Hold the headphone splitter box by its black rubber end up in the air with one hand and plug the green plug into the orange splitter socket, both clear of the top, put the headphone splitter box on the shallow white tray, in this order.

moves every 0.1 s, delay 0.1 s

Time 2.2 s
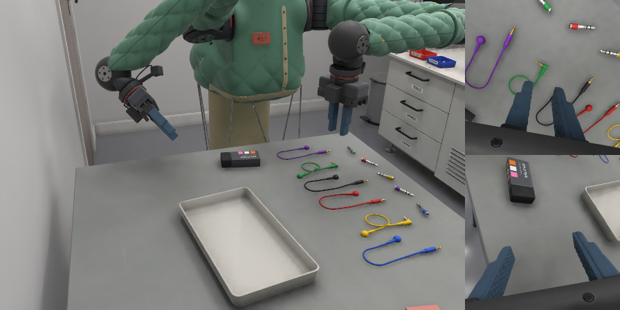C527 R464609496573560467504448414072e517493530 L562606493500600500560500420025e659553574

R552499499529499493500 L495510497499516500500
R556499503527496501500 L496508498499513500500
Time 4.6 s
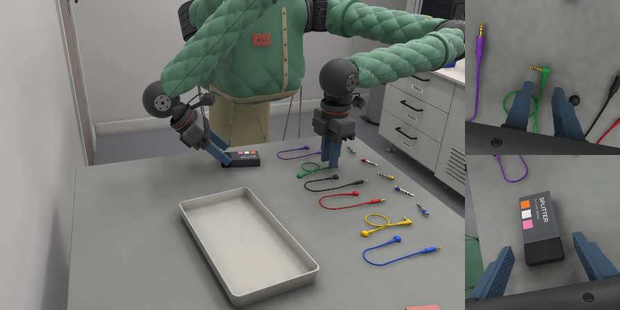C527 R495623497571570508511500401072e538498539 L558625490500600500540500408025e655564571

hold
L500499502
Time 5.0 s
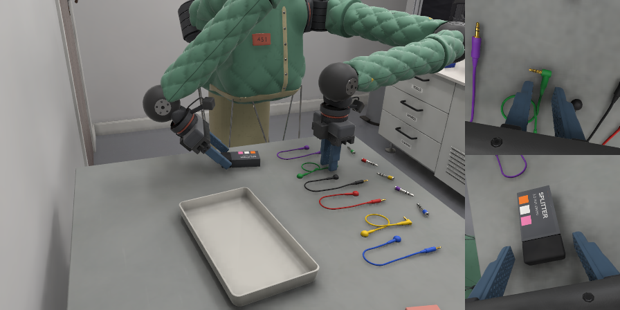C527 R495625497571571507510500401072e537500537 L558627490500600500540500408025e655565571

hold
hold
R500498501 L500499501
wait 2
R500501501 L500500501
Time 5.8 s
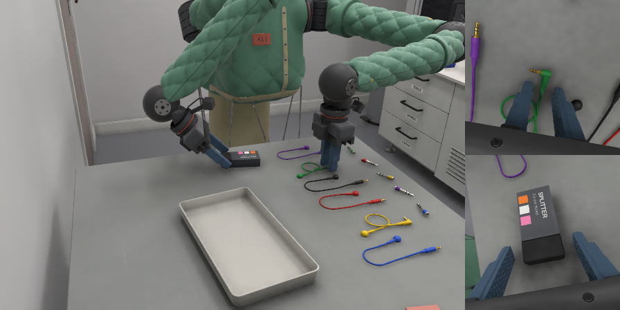C527 R495626497570571507510500401072e538500537 L558628490500600500540500408025e655566571

R500499501500500500460
R500498501500500500460
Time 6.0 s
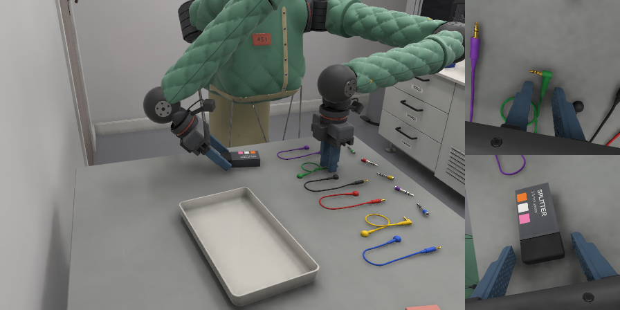C527 R495626497570571508510500401058e538501537 L558628490500600500540500408019e655566571

R500498501500500500490
R500498501500500500490
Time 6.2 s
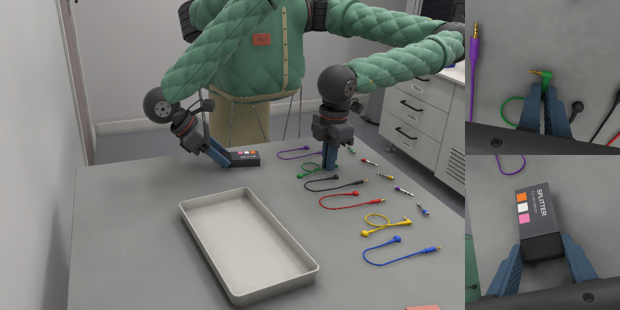C527 R495626497570571508510500401046e538501537 L558628490500600500540500408007e655566571

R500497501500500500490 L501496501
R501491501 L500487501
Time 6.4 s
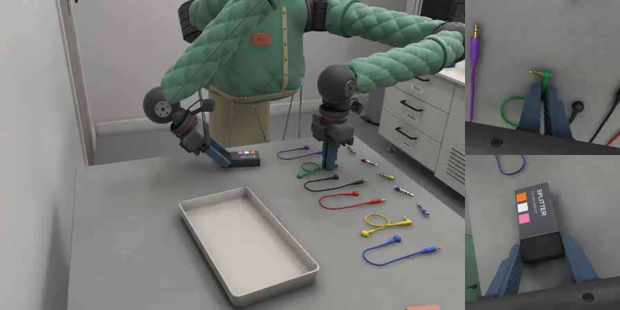C527 R495626497570571508510501401046e538501537 L558628490500600500540500408007e655566571

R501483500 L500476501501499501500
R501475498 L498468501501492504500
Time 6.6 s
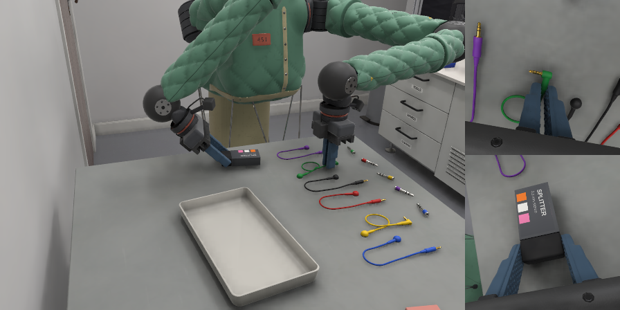C527 R495623496570571508510501401046e538499539 L558623490500600501540501408007e655564571

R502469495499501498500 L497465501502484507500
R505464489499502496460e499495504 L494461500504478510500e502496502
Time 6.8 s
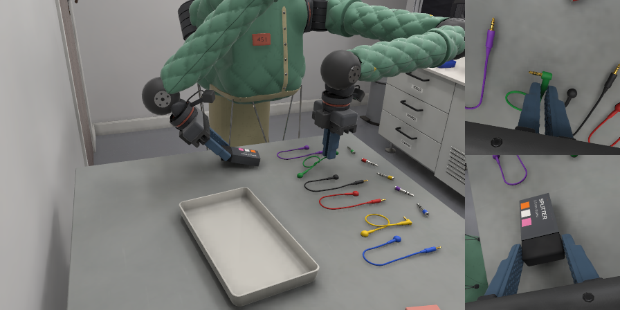C527 R495617495571570507510500400047e538495541 L557616490495600501550504414008e656562571

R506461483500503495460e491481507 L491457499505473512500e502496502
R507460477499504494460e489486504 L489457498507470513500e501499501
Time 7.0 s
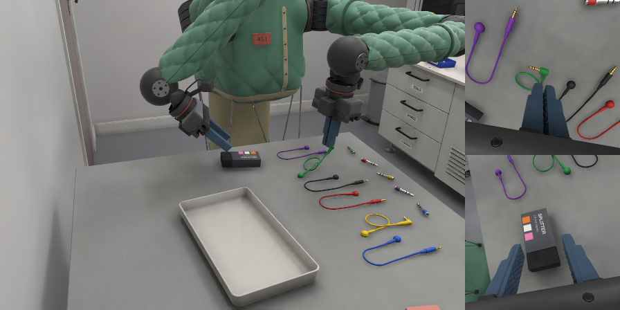C527 R496611493573568506508500400042e539494542 L556609490488599503562509422000e656561572

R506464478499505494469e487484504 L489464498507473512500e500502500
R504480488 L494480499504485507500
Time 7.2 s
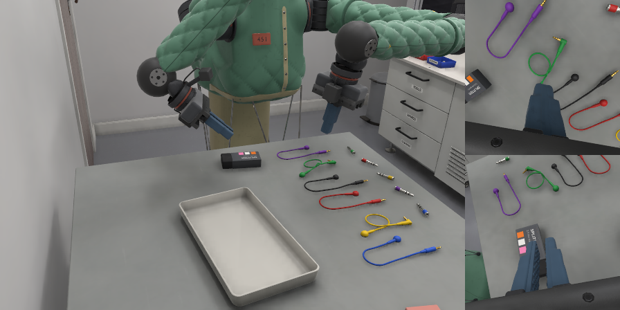C527 R498603487576565503505499400000e536489544 L553601489478597504576520438000e657560572

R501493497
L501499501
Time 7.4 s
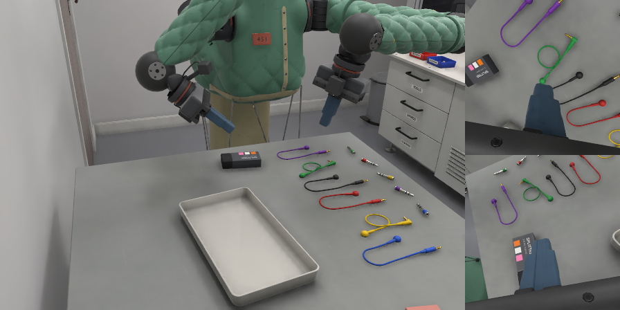C527 R498600485577564502503499400000e534485546 L552598489474596504580524445000e658560573

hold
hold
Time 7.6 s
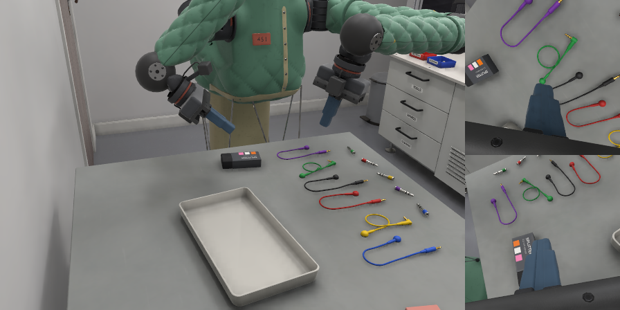C527 R499600485577564502503499400000e534485546 L553598489474596504580524445000e658560573

hold
R499504508500499501540 L504508504498505496525
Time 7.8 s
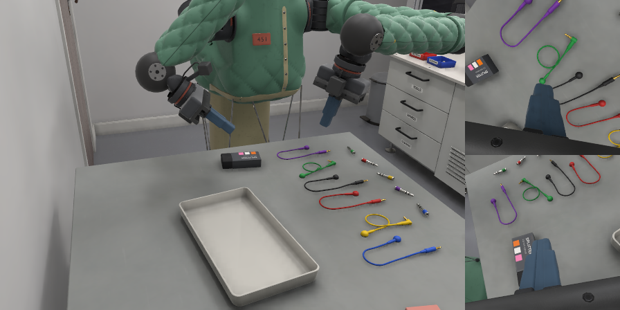C527 R498600485577564502503499400000e534485546 L553598489474596504580524445000e658560573

R497511515500497503540 L509519507496510492500
R496516519500496504540 L511525508496513489500
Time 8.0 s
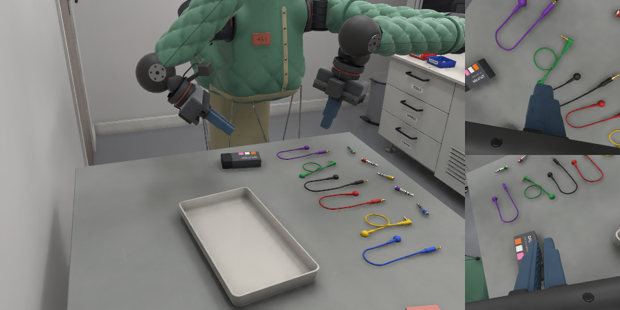C527 R498602488576565503505499400027e535486545 L554602490480598503577518439001e658560573

R496518520500495505540 L511527508495516487500
R496517518500495505526 L509523507496515487500
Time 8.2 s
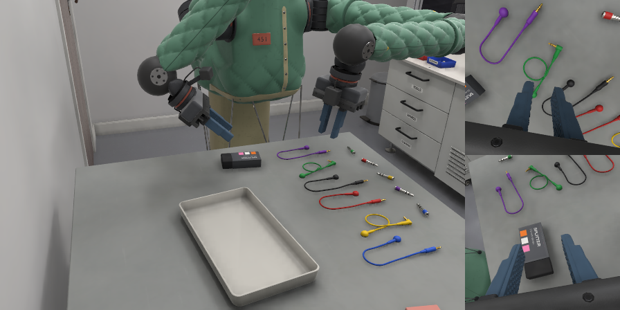C527 R497606491574567505508499400056e536488545 L556607491487599503573511432025e658560573

R497513514500495504500 L507515505497512489500e494497496
R498508508 L504507503e494496496
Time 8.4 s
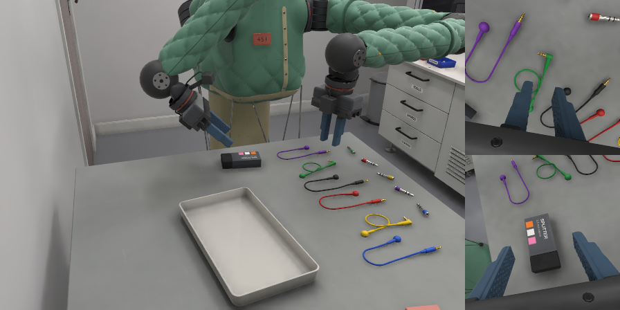C527 R496610495571570508512499401072e539491544 L558612492498600500564501423025e657558572

L501501502500502498500e497501498
hold
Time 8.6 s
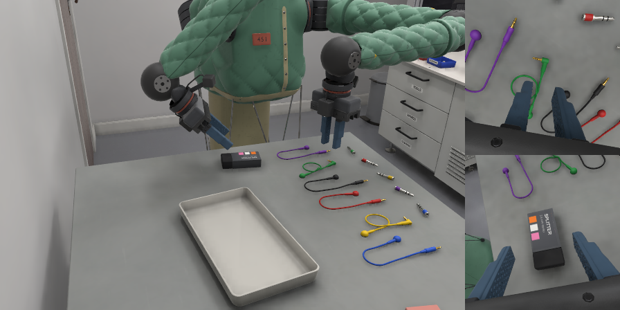C527 R496611496570570509513500401072e539492544 L558613493500600500563500422025e656558572

hold
hold
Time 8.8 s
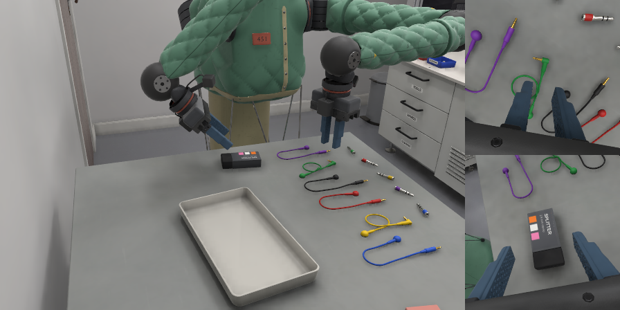C527 R496611495570570509513500401072e539492544 L558613493500600500563500422025e656558572

hold
R500508502501500501500 L500509501
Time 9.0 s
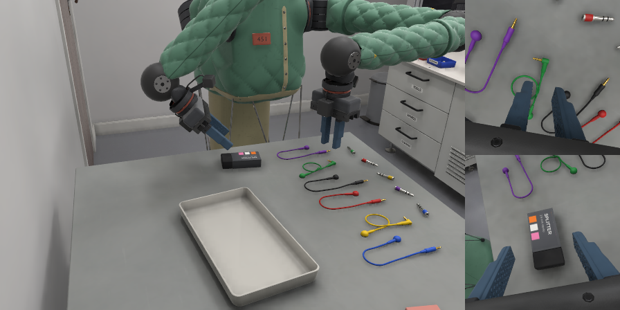C527 R496611495570570509513500401072e539492544 L558613493500600500563500422025e656558572

R500519502 L500520501
R500525501e497520484 L501526500
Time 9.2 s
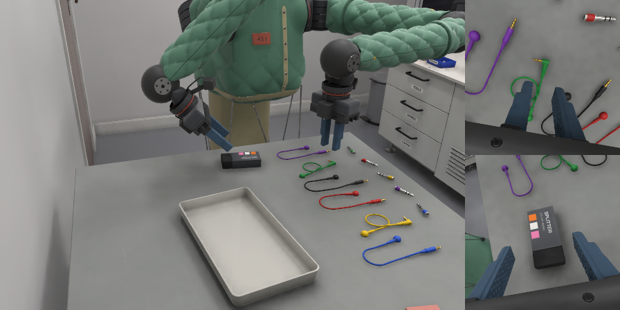C527 R496614496570571510513501401072e539493543 L558616493500600500563500422025e656558572

R500524500 L501524500499500500500
R500519501 L500518502
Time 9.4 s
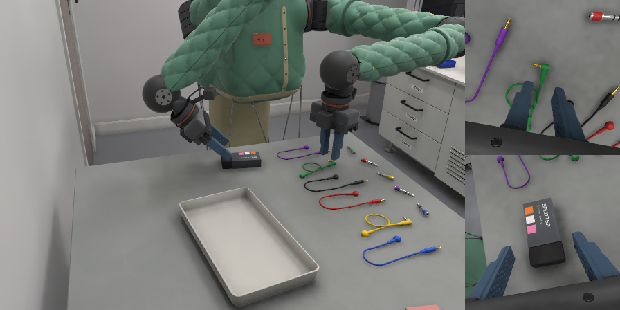C527 R496619495570571510513501401072e539496540 L559622492500600500563500422025e656562572

R500513502 L500512502
R500505502 L500505502
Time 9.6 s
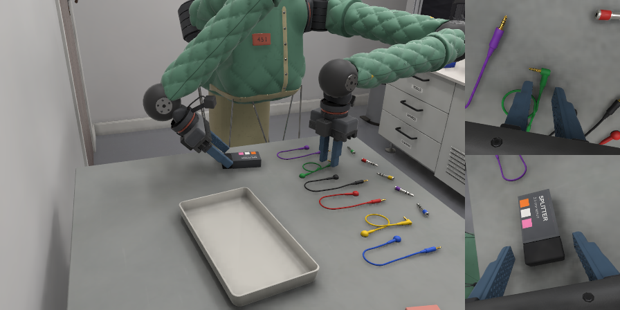C527 R496624495570571510513501401072e538499538 L558626492500600500563500422025e656565572

hold
L500499501
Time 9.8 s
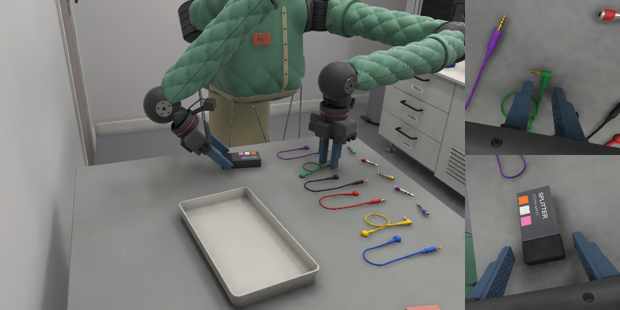C527 R496625496570571510513501401072e538500537 L558627493500600500563500422025e656566572

hold
hold
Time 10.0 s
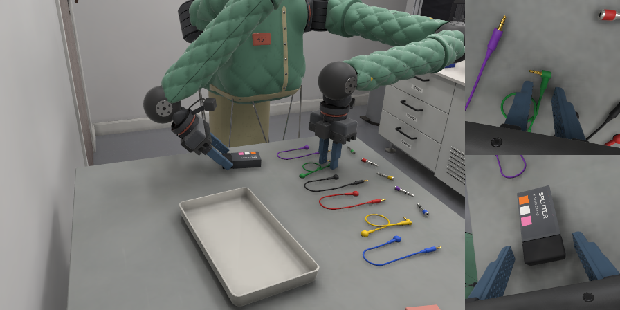C527 R496625496570571510513501401072e538500537 L558627492500600500563500422025e656566572

R500501500 L500500501
R499503500499500500460 L500502501500500500475
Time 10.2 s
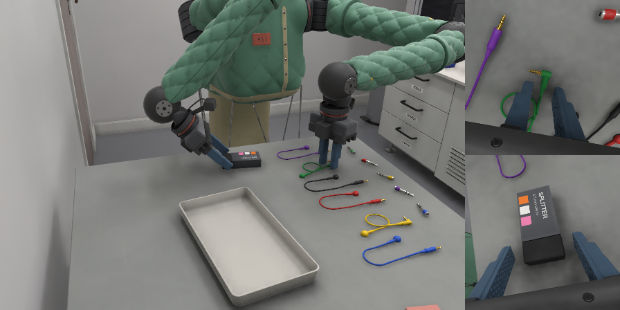C527 R496625495570571510513501401072e538501537 L558627492500600500563500422025e656566572

R499502501499500500460
R500499501500500500460 L500500501
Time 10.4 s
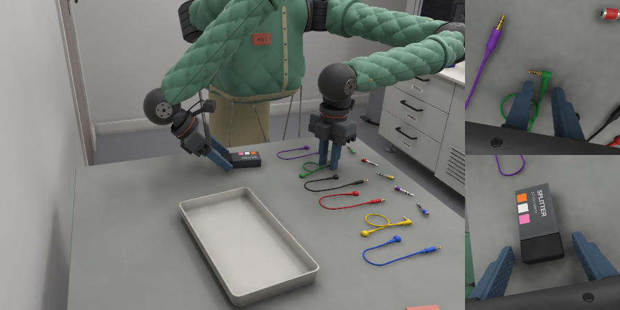C527 R495626495570571509513500401049e538501536 L558628492500600500563500422007e656566572

R500498501500500500460
R500497501500500500490 L500497501e497500498
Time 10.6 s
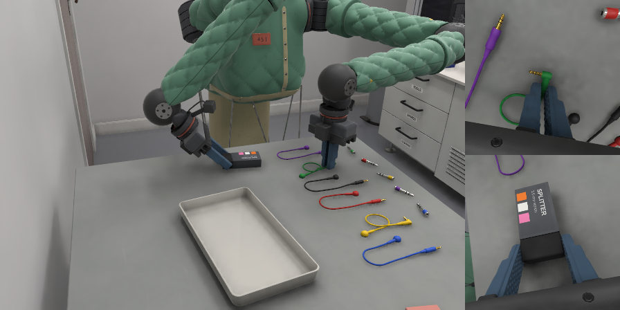C527 R495626495570571510513500401046e538501536 L558628492500600500563500422007e656566572

R500490501500500500490 L500487501e496495497
R501481500500500500490e501501502 L500476501501498501500e497492498
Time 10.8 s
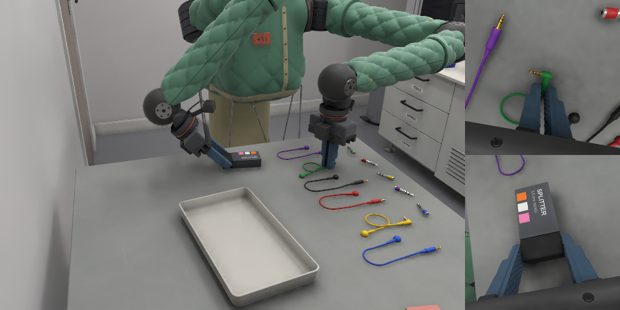C527 R495626495570571510513500401046e538501536 L558627492500600500563500422007e656566572

R502471497499501499500e500488508 L498468501502492504500
R503464493499502498500e496481510 L496463500502485507500
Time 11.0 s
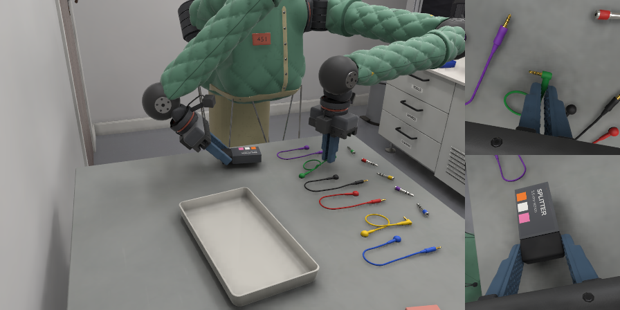C527 R496619494570571509513500401046e538497539 L558620492497600501567503426007e656562572

R505458486500503496500e492480510 L493457500504478511500
R507456478500505494500e490481508 L490453498505473513500
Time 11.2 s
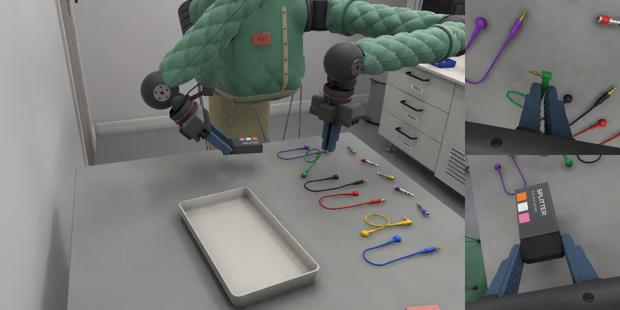C527 R496613493571570508511500401046e538494541 L557614492492600502574507433007e657561572

R508456472499506492500e487483504 L488454496507471514500
R509458468499506492500e486486501 L486458496509471514500
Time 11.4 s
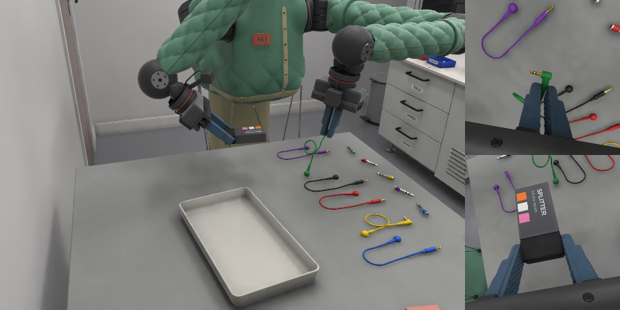C527 R499601485576565504506499400046e534486545 L554601491479598504588521456007e658559573

R510461465499506492500e485489499 L484463495511472514500
R510464463499506492500e484492496 L483467493512472514500
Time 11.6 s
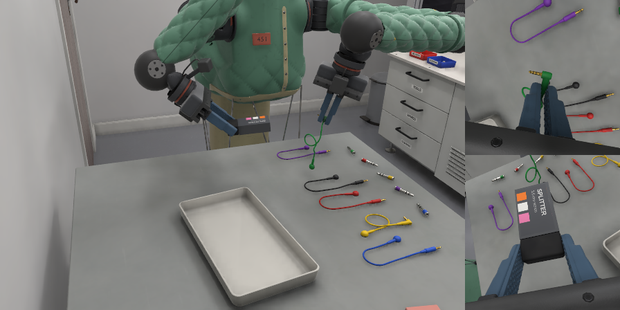C527 R500595479579562501503499400046e533484545 L551595490470595506591530473007e658559573

R511466462499506491500e483495493 L482470492514472514500
R511468462499506491500e482497491 L482473491516473513500
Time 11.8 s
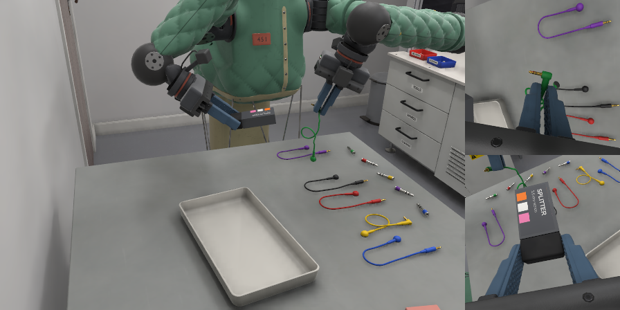C527 R503586469583555497497498400046e527480545 L546587487457590507590543502007e657559572

R510471465500506491500e482498491 L481478490517474513500
R508474471500506491500 L481480489518475513500
